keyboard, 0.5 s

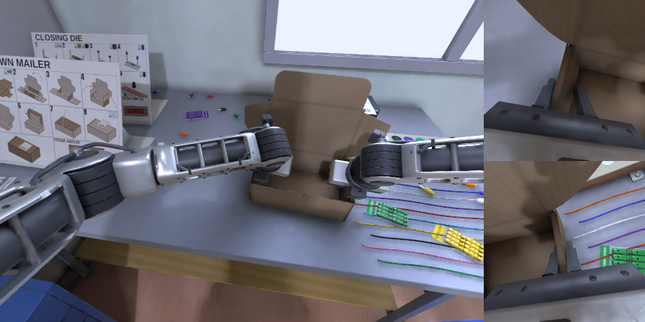R 260 429 373, 14 84 52, 97 0 -25, 9. L 53 425 421, 0 83 56, 97 13 -20, 37. Base. Head 2 43. Camera 461, 0 68 73, 100 0 0

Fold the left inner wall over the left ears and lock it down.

R> x9 L> a11 r3 w2 x15
